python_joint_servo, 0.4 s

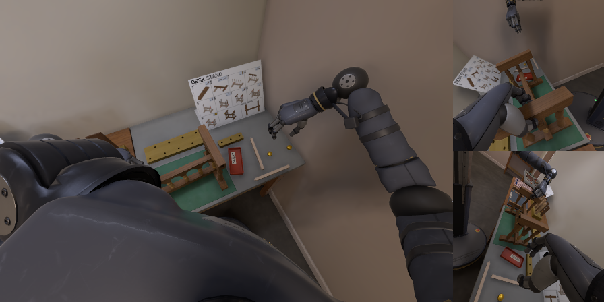R joints 57 17 -54 83 90 -91 -65, 481 2 326, -1 3 -100, -51 86 3, 47, tips 15 16 124, 23 78 125, 6 78 125, -10 40 66, -21 39 59. L joints -52 17 61 123 93 -95 -58, 125 400 259, -16 -25 -96, -81 58 -2, 27, tips 16 -26 125, 23 -68 125, 7 -68 126, -10 -42 56, -22 -41 51. Torso joints 912. Base. Head 27 62. Camera 108 30 801, 42 22 -88, 46 -89 0
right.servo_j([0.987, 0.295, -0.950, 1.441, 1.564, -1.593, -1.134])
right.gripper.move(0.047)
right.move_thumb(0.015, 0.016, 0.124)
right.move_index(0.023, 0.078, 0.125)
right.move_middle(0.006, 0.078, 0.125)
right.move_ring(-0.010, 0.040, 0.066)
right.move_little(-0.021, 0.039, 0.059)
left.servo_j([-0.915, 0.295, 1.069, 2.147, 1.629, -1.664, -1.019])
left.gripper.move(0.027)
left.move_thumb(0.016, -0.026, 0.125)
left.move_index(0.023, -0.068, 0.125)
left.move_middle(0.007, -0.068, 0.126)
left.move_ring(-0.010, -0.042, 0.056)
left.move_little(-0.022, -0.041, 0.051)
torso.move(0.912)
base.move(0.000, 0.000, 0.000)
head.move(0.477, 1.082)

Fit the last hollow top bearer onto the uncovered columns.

right.move_thumb(0.016, 0.015, 0.124)
right.move_middle(0.005, 0.078, 0.125)
right.move_little(-0.022, 0.039, 0.059)
left.servo_j([-0.912, 0.291, 1.057, 2.138, 1.617, -1.658, -1.030])
left.gripper.move(0.010)
left.move_thumb(0.019, -0.064, 0.108)
left.move_index(0.022, -0.050, 0.119)
left.move_middle(0.005, -0.049, 0.117)
left.move_ring(-0.010, -0.042, 0.057)
left.move_little(-0.022, -0.041, 0.052)
